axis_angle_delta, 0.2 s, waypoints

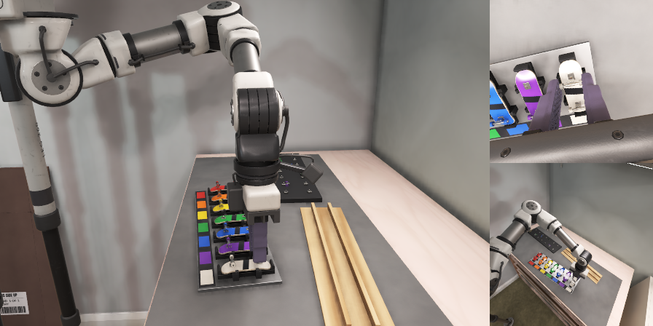R 591 -241 58, 0 0 -100, 0 -100 0, 24. Base. Camera 500 -749 375, 13 94 -31, 99 -15 -2

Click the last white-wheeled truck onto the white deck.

position: 0.1 0.0 -0.5; gripper: 0.0
base: 0.0 0.0 0.0
